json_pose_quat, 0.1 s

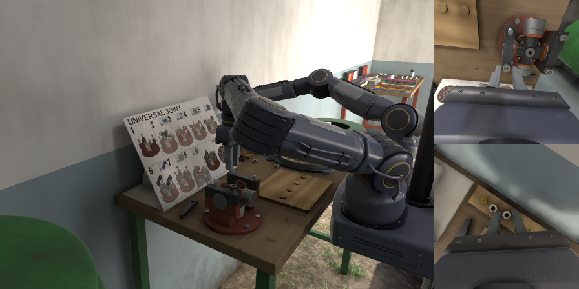R 749 -159 886, 37 29 -88, 62 -79 0, 26. L 438 239 994, 1 0 -100, -2 100 0, 24. Base. Camera -43 1003 1375, 54 -77 -34, -82 -58 1
{"right": {"position": [0.749, -0.159, 0.886], "rotation": [0.077, -0.917, -0.317, -0.230], "gripper": 0.026}, "left": {"position": [0.438, 0.239, 0.994], "rotation": [0.003, -0.012, 1.000, 0.001], "gripper": 0.024}, "base": [0.000, 0.000, 0.000]}

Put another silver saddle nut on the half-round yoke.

{"right": {"position": [0.750, -0.159, 0.880]}, "left": {"position": [0.438, 0.239, 1.009], "rotation": [0.002, -0.013, 1.000, 0.001]}}
